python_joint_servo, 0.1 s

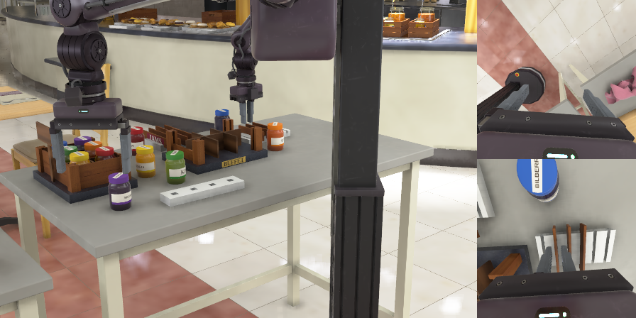R joints 68 98 -119 78 -40 12 -59, 201 -652 72, 0 0 -100, -72 -70 0, 18. L joints 119 80 -129 106 -78 2 -156, 401 420 244, 0 0 -100, 100 -2 0, 110. Torso joints 903. Base. Camera 45 1484 586, 8 -95 -29, -100 -8 -2
right.servo_j([1.181, 1.713, -2.072, 1.365, -0.702, 0.214, -1.035])
right.gripper.move(0.018)
left.servo_j([2.069, 1.398, -2.247, 1.856, -1.370, 0.028, -2.728])
left.gripper.move(0.110)
torso.move(0.903)
base.move(0.000, 0.000, 0.000)

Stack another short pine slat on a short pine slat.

right.servo_j([1.174, 1.706, -2.084, 1.362, -0.679, 0.214, -1.024])
left.servo_j([2.071, 1.402, -2.246, 1.860, -1.372, 0.026, -2.728])
base.move(0.000, 0.000, -0.001)
